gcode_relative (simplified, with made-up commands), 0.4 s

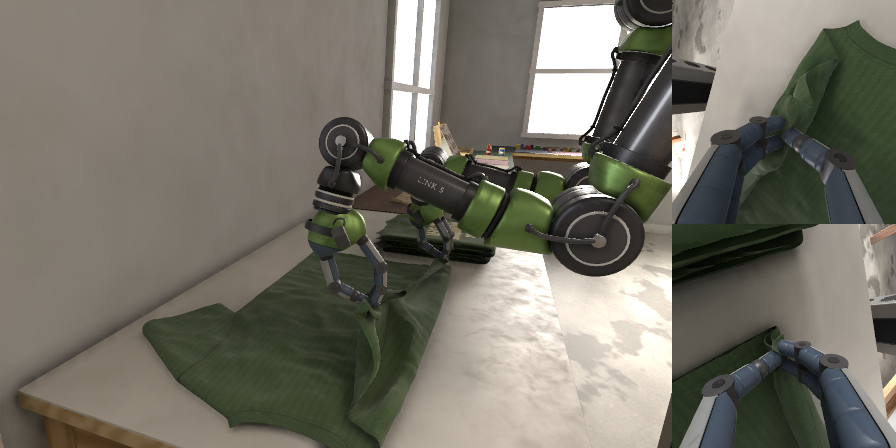R 435 -243 59, -47 0 -88, -85 29 45, 0, tips 0 -11 144, 12 1 146, -12 3 146. L 491 252 139, -47 -2 -88, 82 37 -44, 0, tips 0 5 145, 12 -8 146, -12 -6 146. Base. Camera 325 848 431, 34 -90 -27, -94 -35 2

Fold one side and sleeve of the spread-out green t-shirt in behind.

T1 G91 G1 X12.5 Y-0.4 Z-8.6 A0.2 B4.4 C0.0 S0.0
T2 G91 G1 X39.7 Y0.9 Z-32.4 A-0.7 B4.3 C-1.6 S0.0
